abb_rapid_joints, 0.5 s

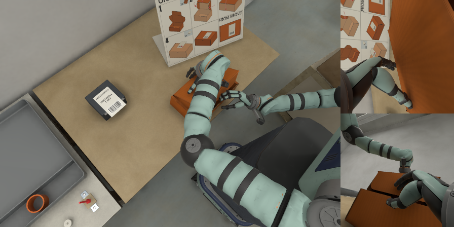R joints 7 26 -49 96 25 34 1, 387 -3 96, 52 80 -31, 50 1 87, 35, tips 13 15 104, 18 64 105, 4 62 105. L joints 66 22 -64 77 69 -93 36, 536 36 102, 5 51 -86, -64 68 36, 81, tips 7 12 102, 19 -87 105, 3 -89 105. Torso joints 292. Base. Camera 328 402 858, 21 -27 -94, -69 -72 5
T_ROB_R: MoveAbsJ [6.9,26.1,-48.8,95.8,24.8,33.9,0.7], vmax, fine, tool0;
T_ROB_R: g_MoveTo 35.4;
T_ROB_R: Set_thumb [12.9,14.9,104.3];
T_ROB_R: Set_index [17.5,63.8,105.3];
T_ROB_R: Set_middle [3.6,62.1,105.2];
T_ROB_L: MoveAbsJ [66.3,21.6,-63.8,77.3,69.1,-93.0,36.4], vmax, fine, tool0;
T_ROB_L: g_MoveTo 80.6;
T_ROB_L: Set_thumb [7.2,12.0,102.2];
T_ROB_L: Set_index [18.6,-87.2,104.8];
T_ROB_L: Set_middle [3.0,-89.2,105.4];
Set_torso [292.5];
Set_base [0.0,0.0,0.0];

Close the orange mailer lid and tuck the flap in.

T_ROB_R: MoveAbsJ [5.8,26.0,-49.7,95.0,23.4,35.9,0.0], vmax, fine, tool0;
T_ROB_R: g_MoveTo 45.9;
T_ROB_R: Set_thumb [12.9,10.9,104.3];
T_ROB_R: Set_index [17.5,67.8,105.3];
T_ROB_R: Set_middle [2.9,73.6,105.2];
T_ROB_L: MoveAbsJ [60.6,25.5,-64.3,86.7,55.4,-86.5,44.4], vmax, fine, tool0;
T_ROB_L: g_MoveTo 72.1;
T_ROB_L: Set_thumb [18.8,8.0,104.9];
T_ROB_L: Set_index [19.8,-84.7,104.7];
T_ROB_L: Set_middle [3.0,-89.4,105.4];
